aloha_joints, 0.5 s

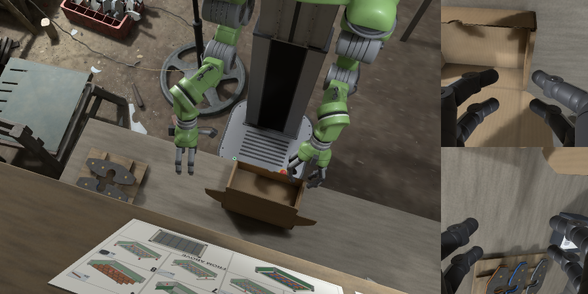R joints 2 -41 96 76 56 -136 37, 480 -189 180, 41 7 -91, 88 24 41, 76, tips 18 -46 146, 18 46 147, -18 46 146, -18 -46 147. L joints -4 -52 87 99 56 -139 -30, 420 166 168, 43 -8 -90, 0 100 -8, 35, tips 18 26 146, 18 -25 146, -18 -25 146, -18 26 147. Torso joints 693. Base. Camera 876 74 1400, -36 -13 -92, -31 95 -2
[-0.061, -0.902, 1.513, 1.727, 0.984, -2.433, -0.532, 0.28, 0.018, 0.026, 0.146, 0.018, -0.025, 0.146, -0.018, -0.025, 0.146, -0.018, 0.026, 0.147, 0.034, -0.719, 1.673, 1.327, 0.975, -2.370, 0.640, 0.60, 0.018, -0.046, 0.146, 0.018, 0.046, 0.147, -0.018, 0.046, 0.146, -0.018, -0.046, 0.147, 0.693, 0.000, 0.000, 0.000]

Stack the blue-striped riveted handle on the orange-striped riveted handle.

[-0.050, -0.930, 1.512, 1.762, 0.993, -2.436, -0.536, 0.28, 0.018, 0.026, 0.146, 0.018, -0.025, 0.146, -0.018, -0.026, 0.147, -0.018, 0.026, 0.147, 0.025, -0.752, 1.686, 1.359, 0.975, -2.378, 0.652, 0.60, 0.018, -0.046, 0.146, 0.018, 0.046, 0.147, -0.018, 0.046, 0.146, -0.018, -0.046, 0.147, 0.693, 0.044, -0.024, -0.001]
